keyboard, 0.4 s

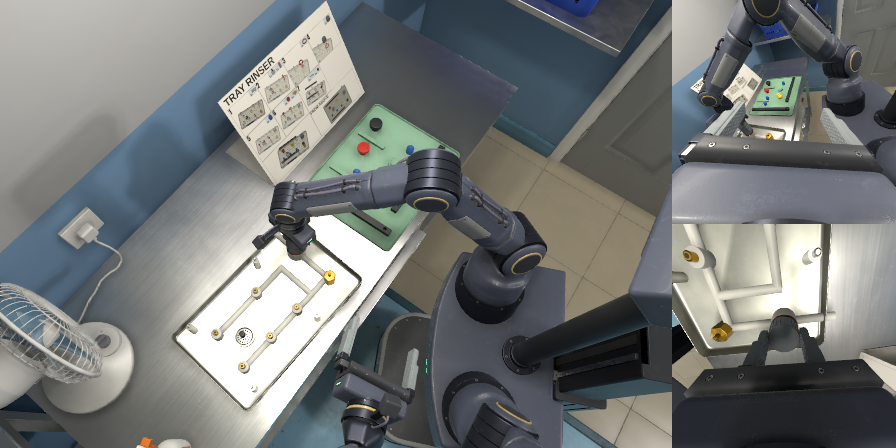R -77 1127 437, 0 100 0, -73 0 68, 44. L 101 840 146, 28 34 90, 86 34 -39, 110. Camera 1217, 2 92 40, 100 -2 0

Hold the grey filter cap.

R> e41 x10
